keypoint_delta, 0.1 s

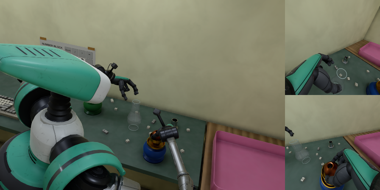R 153 726 914, -43 77 47, 74 0 67, 30, tips 16 14 124, 15 74 125, 6 45 63, -10 43 56, -22 42 51. L 6 663 1160, 54 74 -41, -62 2 -78, 71, tips 16 -3 125, 23 -88 126, 6 -89 126, -10 -40 66, -22 -39 60. Base. Camera 868, 5 49 87, 99 -11 0

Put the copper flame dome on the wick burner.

R500500500497499497504499503t500498500i500501500m500500500r500500499l500500500 L510515491504500504498500497t499497500i500501500m500502500r500500499l500500500 B500500500
